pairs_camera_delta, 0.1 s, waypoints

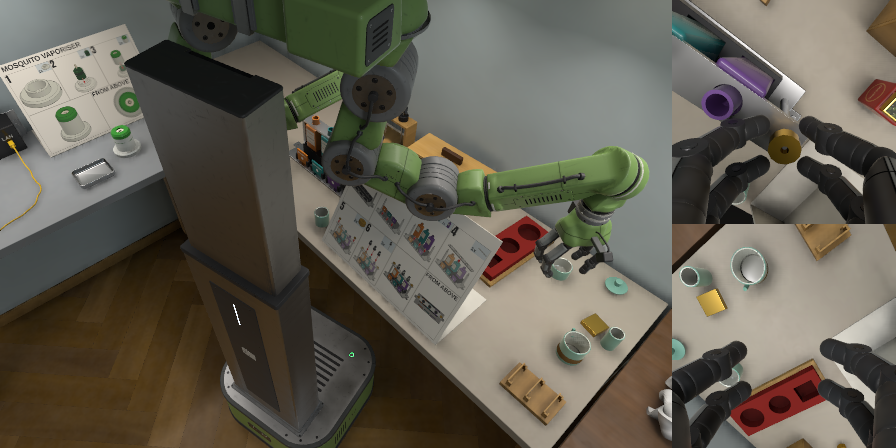R 470 81 995, 1 66 75, -99 8 -6, 56, tips 18 -36 146, 18 36 147, -18 36 147, -18 -36 146. L 75 -207 1366, 1 66 75, 97 17 -16, 22, tips 18 19 147, 18 -19 147, -18 -19 147, -18 19 147. Base. Camera 1039, -1 -66 -75

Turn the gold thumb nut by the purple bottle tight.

R: position x=-1 y=+0 z=+0 grip=-1 thumb thumb_x=+0 thumb_y=+0 thumb_z=+0 index index_x=+0 index_y=+0 index_z=+0 middle middle_x=+0 middle_y=+0 middle_z=+0 ring ring_x=+0 ring_y=-1 ring_z=+0 | L: position x=+0 y=+0 z=+0 rotation rx=-0.2 ry=-17.6 rz=-19.8 grip=+1 thumb thumb_x=+0 thumb_y=+1 thumb_z=+0 index index_x=+0 index_y=+0 index_z=+0 middle middle_x=+0 middle_y=+0 middle_z=+0 ring ring_x=+0 ring_y=-1 ring_z=+0 | base forward=+0 left=+0 turn_left=+0.0
